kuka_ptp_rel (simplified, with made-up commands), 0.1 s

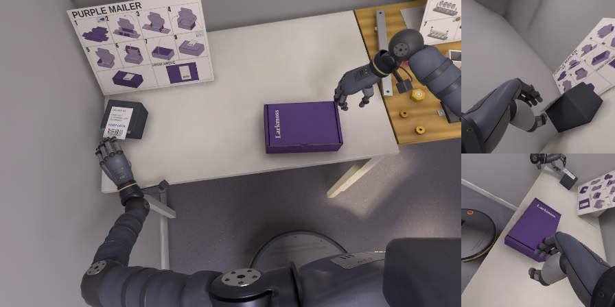R joints 58 32 -54 79 84 -87 -43, 546 -150 946, -16 -17 -97, 10 98 -19, 30, tips 15 24 124, 21 69 125, 4 70 125, -12 70 122, -28 73 109. L joints 20 66 -67 67 -79 -67 162, 542 600 900, 87 36 -35, -36 -5 -93, 27, tips 15 -26 124, 21 -67 126, 4 -68 125, -12 -68 121, -27 -70 109. Torso joints 750. Base. Camera 137 198 1772, 35 4 -94, -11 -99 -8

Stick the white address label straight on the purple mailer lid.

R: PTP_REL {A1 0.03, A2 -0.07, A3 -0.01, A4 -0.16, A5 0.00, A6 -0.01, A7 -0.08}
R: GRIP(30.7)
L: PTP_REL {A1 1.57, A2 -1.30, A3 0.17, A4 -2.30, A5 -0.79, A6 1.65, A7 0.61}
L: GRIP(25.7)
L: SET_index({index_x 0.0, index_y 2.2, index_z 0.0})
L: SET_middle({middle_x 0.0, middle_y 0.9, middle_z 1.0})
L: SET_ring({ring_x 0.0, ring_y 0.9, ring_z 0.0})
L: SET_little({little_x -0.1, little_y 1.0, little_z 0.0})
